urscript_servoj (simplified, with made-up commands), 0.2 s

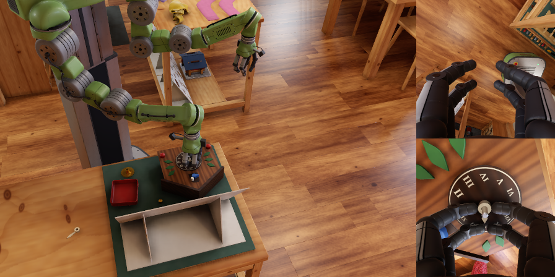R joints -23 13 50 43 132 132 35, 557 2 73, 2 2 -100, -49 87 0, 18, tips 18 -18 131, 18 16 131, -18 9 131, -18 -9 131. L joints 39 -6 94 30 105 165 156, 422 475 208, 0 0 -100, 0 -100 0, 29, tips 18 23 146, 18 -22 147, -18 -22 147, -18 22 147. Torso joints 679. Base. Camera 1273 -742 1277, -45 53 -72, 74 68 3
right: servoj([-0.3928, 0.2256, 0.8697, 0.7562, 2.3095, 2.2958, 0.6132])
right: rq_move(219)
right: set_thumb([0.018, -0.018, 0.131])
right: set_index([0.018, 0.016, 0.131])
right: set_middle([-0.018, 0.009, 0.131])
right: set_ring([-0.018, -0.009, 0.131])
left: servoj([0.6835, -0.1022, 1.6409, 0.5253, 1.8317, 2.8770, 2.7184])
left: rq_move(197)
left: set_thumb([0.018, 0.023, 0.146])
left: set_index([0.018, -0.022, 0.147])
left: set_middle([-0.018, -0.022, 0.147])
left: set_ring([-0.018, 0.022, 0.147])
set_torso([0.679])
set_base([0.000, 0.000, 0.0000])

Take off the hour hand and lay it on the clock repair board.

right: servoj([-0.3930, 0.2248, 0.8697, 0.7572, 2.3099, 2.2950, 0.6139])
right: rq_move(218)
right: set_index([0.018, 0.017, 0.131])
right: set_middle([-0.018, 0.004, 0.131])
right: set_ring([-0.018, -0.004, 0.131])
left: rq_move(196)
left: set_thumb([0.018, 0.022, 0.146])
left: set_index([0.018, -0.023, 0.147])
left: set_middle([-0.018, -0.023, 0.147])
left: set_ring([-0.018, 0.023, 0.147])
set_base([0.000, 0.000, 0.0001])
